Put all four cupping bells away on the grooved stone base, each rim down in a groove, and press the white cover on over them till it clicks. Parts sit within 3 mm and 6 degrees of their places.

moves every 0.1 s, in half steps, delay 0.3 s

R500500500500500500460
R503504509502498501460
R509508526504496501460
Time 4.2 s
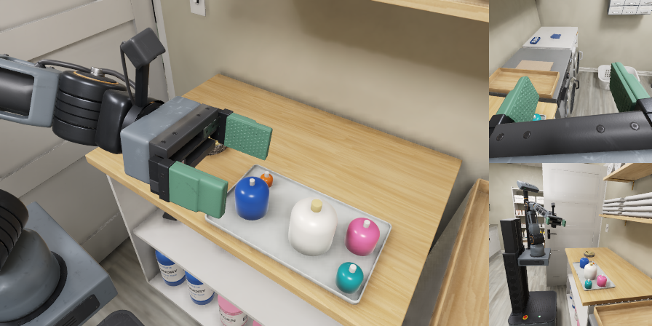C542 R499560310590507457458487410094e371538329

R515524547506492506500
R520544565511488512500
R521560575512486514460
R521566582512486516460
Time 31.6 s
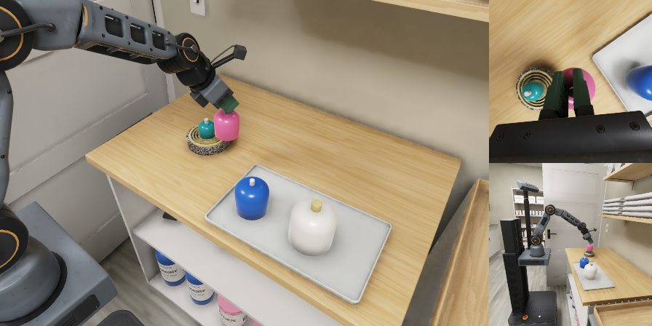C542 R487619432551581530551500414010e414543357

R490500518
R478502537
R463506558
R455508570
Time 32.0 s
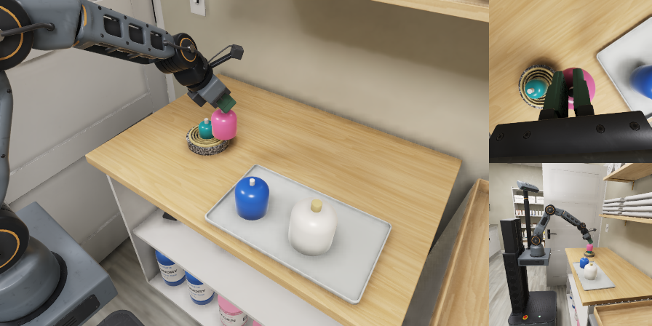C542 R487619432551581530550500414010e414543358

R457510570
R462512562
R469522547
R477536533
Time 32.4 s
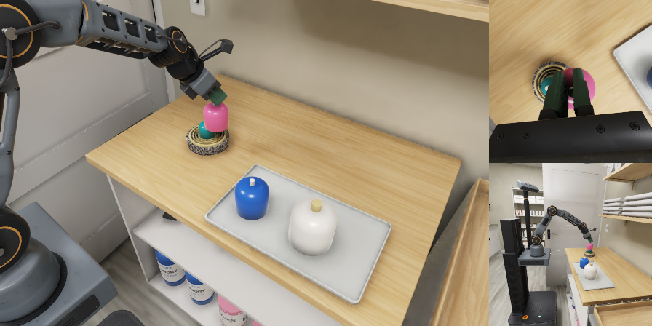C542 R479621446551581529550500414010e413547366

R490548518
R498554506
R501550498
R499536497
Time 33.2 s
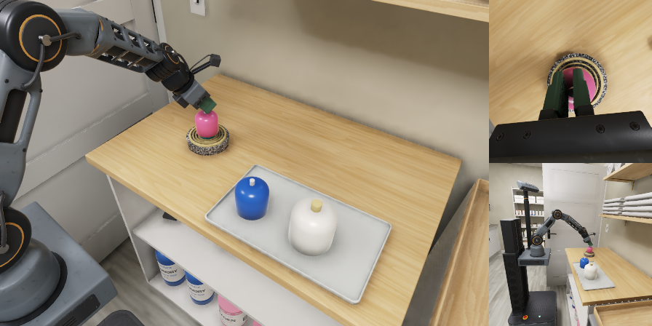C542 R473636455551581530550500414010e415553375

R501506498
R499512497
R500514500
R500510500
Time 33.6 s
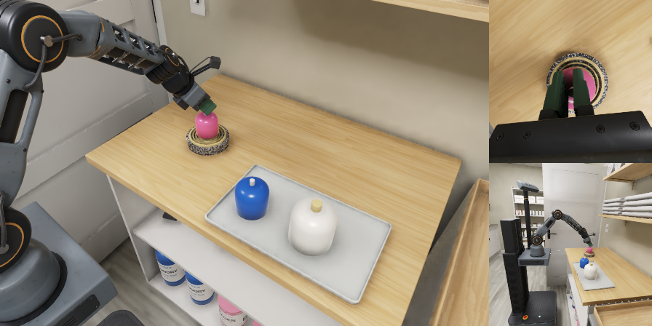C542 R473637455551581530550500414010e415553375

R500506500
hold
R500502500499500502500
hold
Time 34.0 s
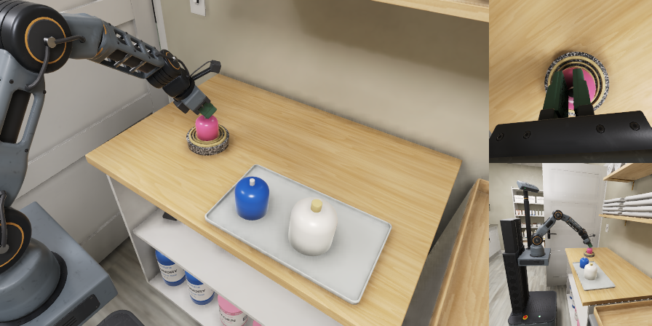C542 R473639455551581530550500414010e415554376

hold
R500502500500500500519
hold
hold
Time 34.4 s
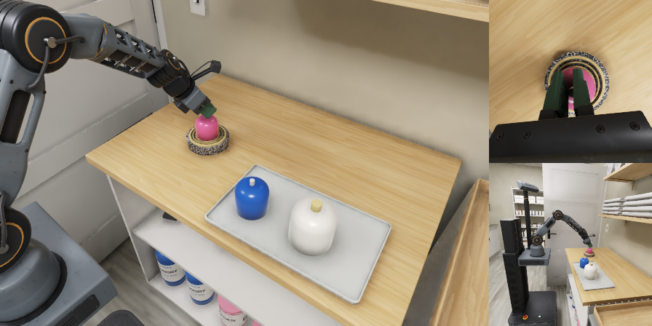C542 R473639455551581530550500414010e415554376

hold
R500500500
hold
hold
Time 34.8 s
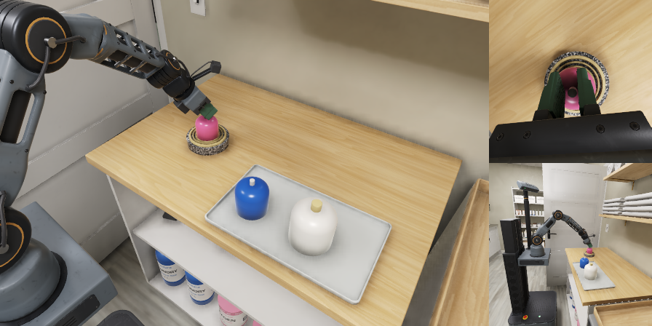C542 R473640455551581530550500414028e415554376

hold
R501482496
R505466489500502500500
R517462459501508498500
R530470430501514498500
R537476413501518498500
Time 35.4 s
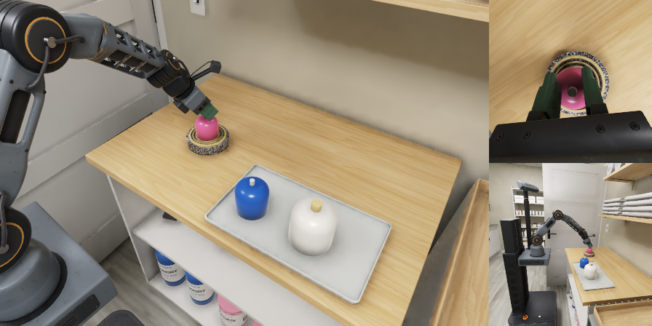C542 R473637455551581530550500414029e415552374

R539482407501520498500
R540488406501522498500
R540490404501522498500
R540490404501524496500
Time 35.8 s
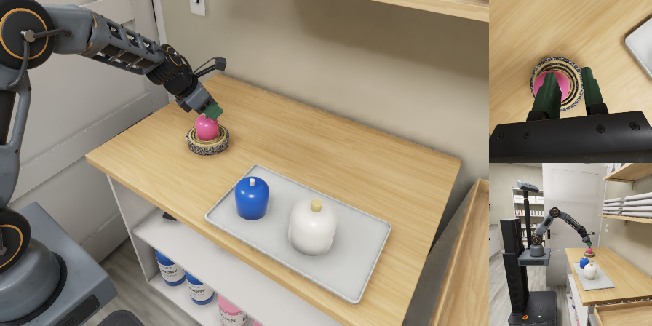C542 R480631439555580524540500409029e414546364

R540490404499524496500
R540492404499524497500
R540494404499526497500
R538498405499526497500
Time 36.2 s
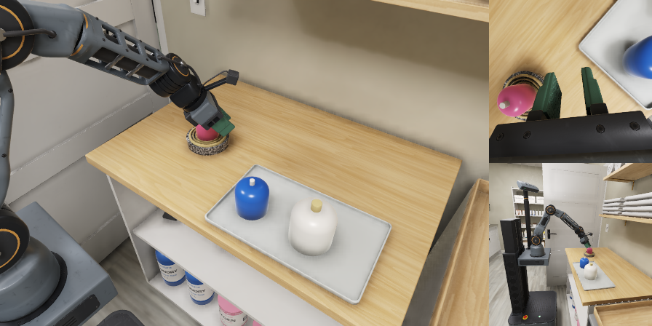C542 R489629418560578515524501403029e414542355

R536502413501524498500
R528508431501518498500
R519510452499514497500
R510506476
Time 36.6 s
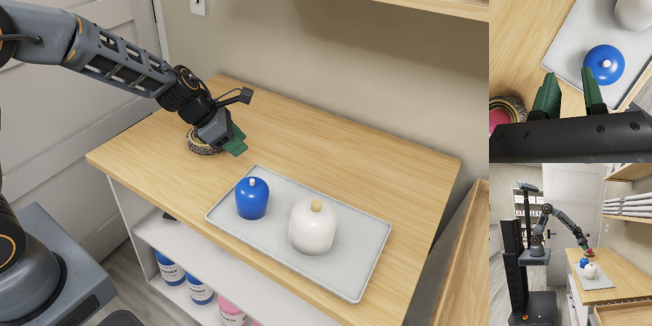C542 R497628397563578504506500400029e414540348

R504502493
hold
hold
R513514500
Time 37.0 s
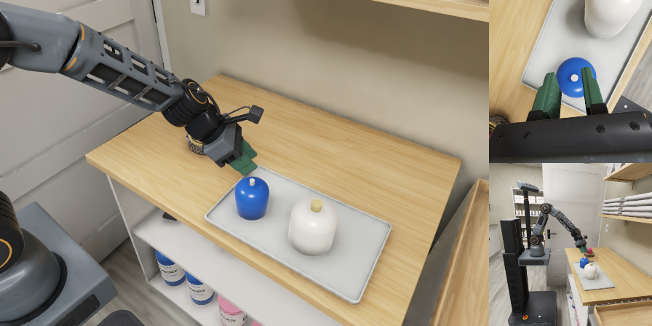C542 R501629388564577498497500400029e415540347

R523532501
R521542500
R513540500
R504532499
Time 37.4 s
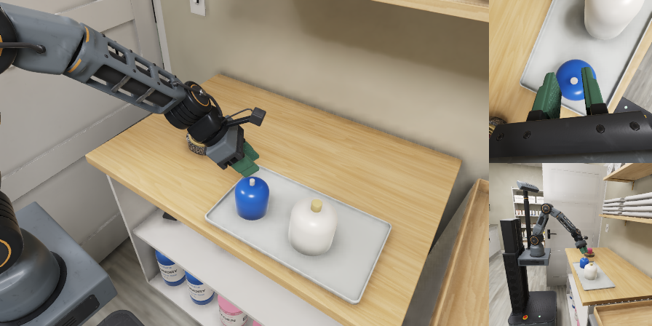C542 R504633388564577498497500400029e418542349

R502524501
R500514500
hold
hold
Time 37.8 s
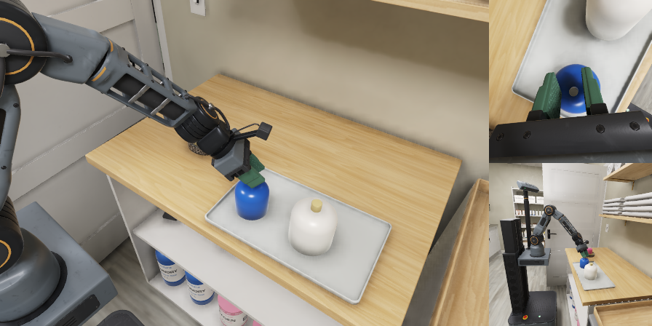C542 R505640388564577498497500400029e423544352

hold
R500500500500500500470
hold
hold
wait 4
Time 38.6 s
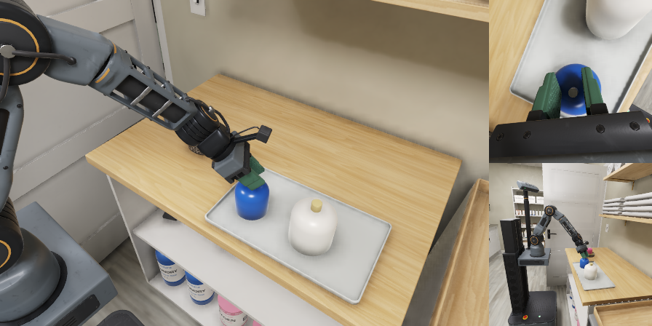C542 R505641388564577498497500400025e423545352

hold
hold
hold
R500480500
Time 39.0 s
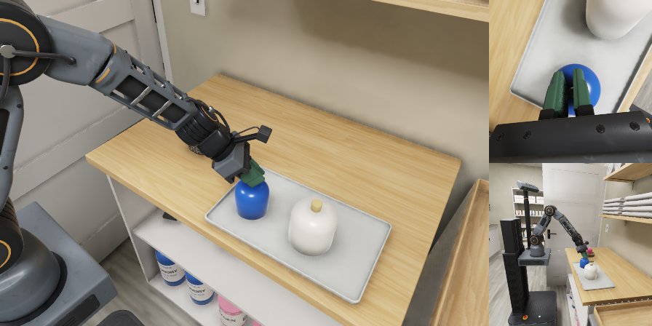C542 R505641388564577498497500400010e423545352

R499458504
R489436522500492500500
R477426541500482500500
R466428561500474500500
R459438577500468500500
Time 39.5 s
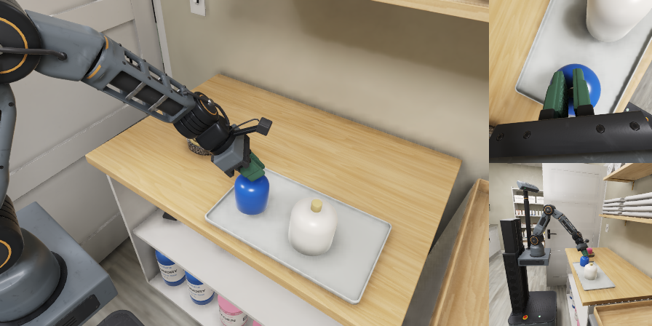C542 R504633390564577500500500400010e419542350

R455448584500464500500
R452452588500462500500
R452458586502464501500
R456464583502466501500
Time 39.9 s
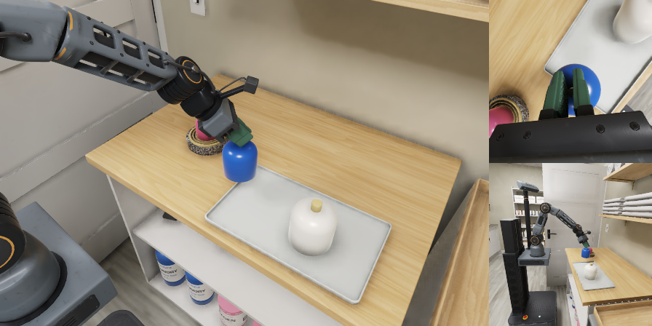C542 R496618405563577514523499403010e411539347

R462476568500472500500
R472488550500478500500
R485498527
hold
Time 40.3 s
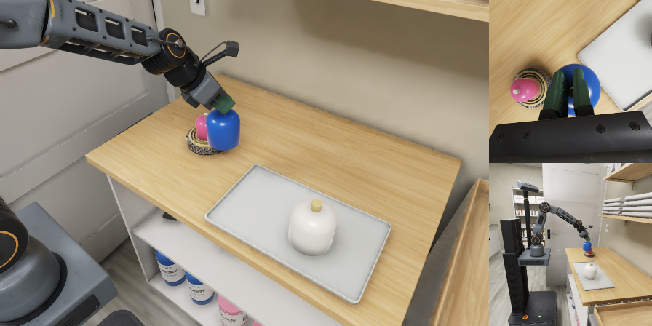C542 R486611423557577529546500411010e407538348

hold
hold
hold
R494500519
R485502541500498500500
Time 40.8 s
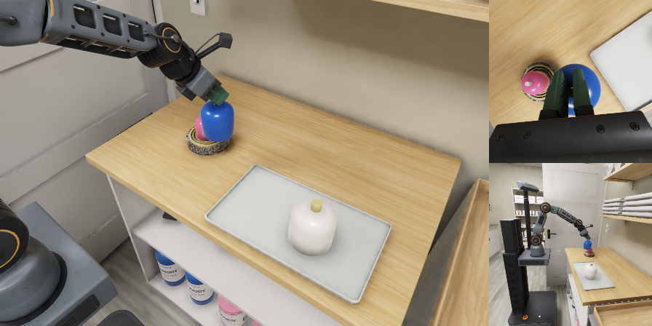C542 R484610426556577532550500414010e407539349

R475506566
R469506578
R468508582
R469508578
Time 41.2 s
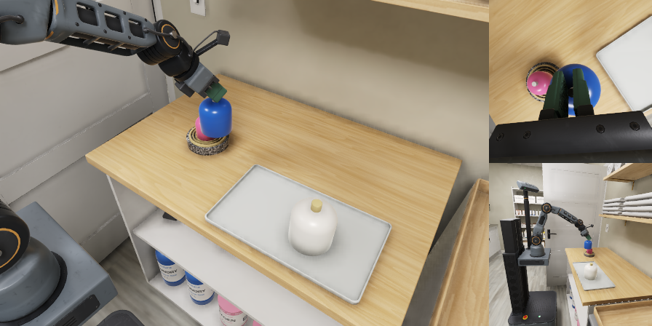C542 R481611434555577533551500414010e409540354

R476514564
R481522548
R489538530
R496552513
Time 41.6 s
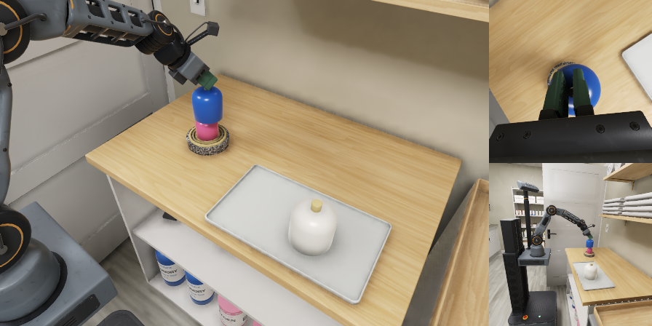C542 R474613451555577532551500414010e410545364

R499560504
R498560499
R499550497
R501536498
